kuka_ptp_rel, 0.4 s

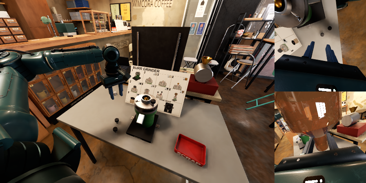R joints 89 69 -105 78 13 59 71, 553 -301 276, 41 91 1, 91 -41 0, 42. L joints 118 68 -110 111 101 -93 -73, 411 330 228, 1 1 -100, -91 41 0, 39. Torso joints 346. Base. Head 29 35. Camera 107 42 531, 72 39 -57, 48 -88 0

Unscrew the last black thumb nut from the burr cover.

R: PTP_REL {A1 0.08, A2 0.01, A3 0.00, A4 0.03, A5 -0.04, A6 -0.03, A7 0.09}
R: GRIP(31.8)
L: PTP_REL {A1 -1.53, A2 -11.17, A3 3.67, A4 -3.96, A5 3.89, A6 0.42, A7 -32.15}
